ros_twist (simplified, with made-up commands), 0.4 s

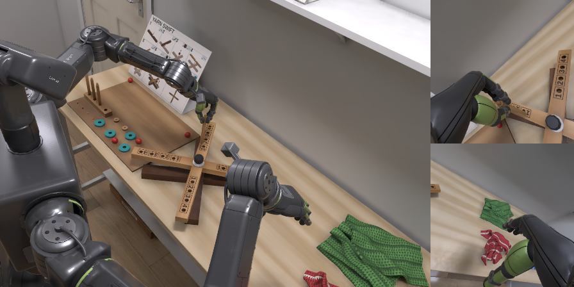R 459 -315 366, 0 0 -100, 100 0 0, 96, tips 15 -12 123, 21 106 124, 4 106 125, -13 107 122, -28 104 102. L 554 201 230, 0 1 -100, -99 -13 0, 2, tips 15 -37 124, 24 -52 126, 6 -56 125, -10 -42 56, -22 -41 51. Base. Camera 74 -659 1023, 39 63 -67, 89 -45 9

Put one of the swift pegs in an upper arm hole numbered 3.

right_twist: {linear: {x: 0.000, y: -0.001, z: 0.000}, angular: {x: 0.00, y: 0.00, z: 0.00}}
right_gripper: {position: 0.096}
right_thumb: {thumb_x: 0.000, thumb_y: 0.000, thumb_z: 0.000}
right_index: {index_x: 0.000, index_y: 0.000, index_z: 0.000}
right_middle: {middle_x: 0.000, middle_y: 0.000, middle_z: 0.000}
right_ring: {ring_x: 0.000, ring_y: 0.000, ring_z: 0.000}
right_little: {little_x: 0.000, little_y: 0.000, little_z: 0.000}
left_twist: {linear: {x: 0.117, y: -0.205, z: -0.017}, angular: {x: 0.01, y: 0.00, z: -0.35}}
left_gripper: {position: 0.000}
left_thumb: {thumb_x: 0.000, thumb_y: 0.000, thumb_z: 0.000}
left_index: {index_x: 0.000, index_y: 0.000, index_z: 0.000}
left_middle: {middle_x: 0.000, middle_y: 0.000, middle_z: 0.000}
left_ring: {ring_x: 0.000, ring_y: 0.000, ring_z: 0.000}
left_little: {little_x: 0.000, little_y: 0.000, little_z: 0.000}
cmd_vel: {linear: {x: 0.000, y: 0.000}, angular: {z: 0.000}}
